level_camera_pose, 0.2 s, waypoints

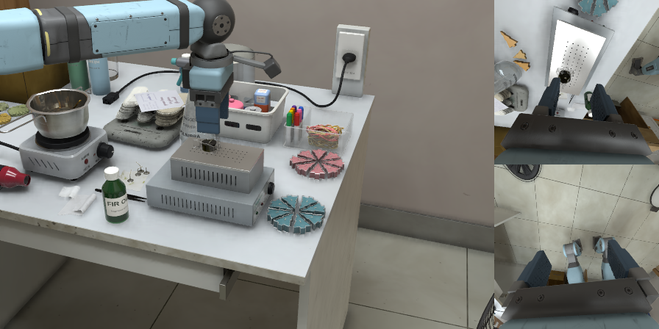R 209 396 101, 0 100 0, 7 0 -100, 94. L -57 453 943, 0 100 -1, -20 -1 -98, 52. Camera 628, 0 50 87, 100 0 0
R552599275500600500507500400094 L486613486500600499480499402052

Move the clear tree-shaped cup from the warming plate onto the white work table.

L485616491500600500480500402052
